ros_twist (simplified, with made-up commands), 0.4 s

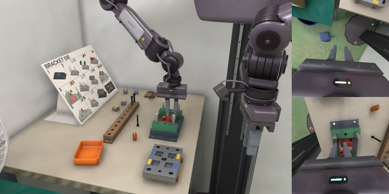R 97 -210 86, 0 1 -100, 38 -93 -1, 18. L 299 139 186, 1 0 -100, -86 -50 0, 24. Camera 842 251 531, -72 -57 -39, -62 79 -1

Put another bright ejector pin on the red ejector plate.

right_twist: {linear: {x: 0.026, y: -0.080, z: 0.094}, angular: {x: 0.00, y: 0.00, z: 0.00}}
right_gripper: {position: 0.022}
left_twist: {linear: {x: 0.000, y: 0.000, z: 0.000}, angular: {x: 0.00, y: 0.00, z: 0.00}}
left_gripper: {position: 0.024}
